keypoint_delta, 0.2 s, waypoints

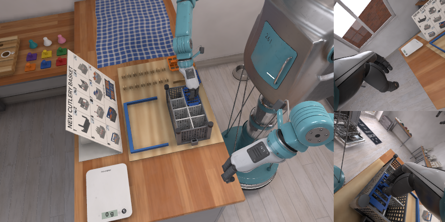R 66 900 699, -1 100 2, 24 2 -97, 6, tips 16 36 125, 22 57 125, 4 56 126. L 155 634 239, 0 100 0, 95 0 33, 40, tips 15 -19 124, 21 -74 125, 4 -74 125. Base. Camera 1027, -4 83 56, 100 5 0

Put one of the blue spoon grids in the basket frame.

R500500500501500494498500506t500516495i499491497m500494497 L500500500495500498504500501t500500500i500500500m500500500
